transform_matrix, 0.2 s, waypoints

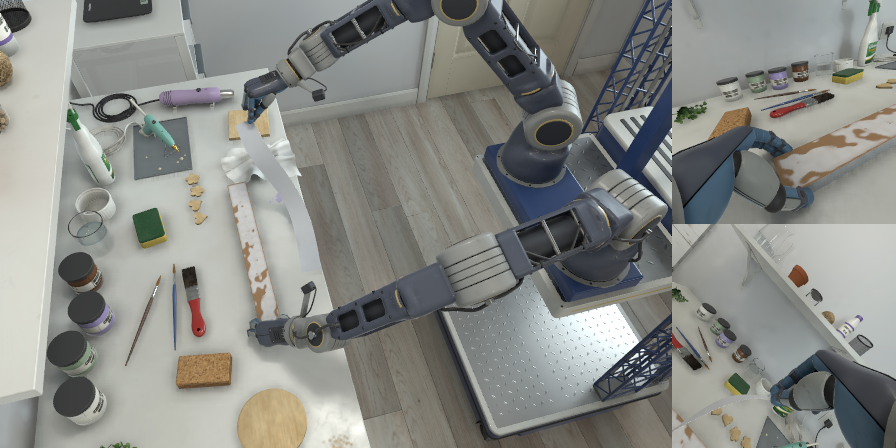R 834 -313 285, 44 12 -89, 89 10 45, 0, tips 8 37 105, 14 41 105, 5 38 53, -9 36 47. L 889 54 17, 3 -61 -79, -100 -5 0, 44, tips 13 -9 105, 20 -66 105, 6 -66 105, -8 -36 47. Camera 852 591 1083, -13 -58 -81, -97 24 -1
right matrix: -0.147 0.886 0.439 0.834 0.987 0.105 0.119 -0.313 0.060 0.451 -0.890 0.285; gripper: 0.000; thumb: 0.008 0.037 0.105; index: 0.014 0.041 0.105; middle: 0.005 0.038 0.053; ring: -0.009 0.036 0.047
left matrix: 0.037 -0.999 0.031 0.889 -0.788 -0.048 -0.614 0.054 0.615 -0.001 -0.788 0.017; gripper: 0.044; thumb: 0.013 -0.009 0.105; index: 0.020 -0.066 0.105; middle: 0.006 -0.066 0.105; ring: -0.008 -0.036 0.047

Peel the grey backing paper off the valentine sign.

right matrix: -0.096 0.887 0.453 0.837 0.994 0.062 0.089 -0.327 0.051 0.458 -0.887 0.277; thumb: 0.014 0.052 0.100; index: 0.017 0.028 0.099; ring: -0.008 0.035 0.047
left matrix: 0.037 -0.999 0.033 0.889 -0.788 -0.049 -0.614 0.054 0.615 -0.003 -0.789 0.018; gripper: 0.029; thumb: 0.015 -0.037 0.099; index: 0.019 -0.051 0.103; middle: 0.005 -0.051 0.101
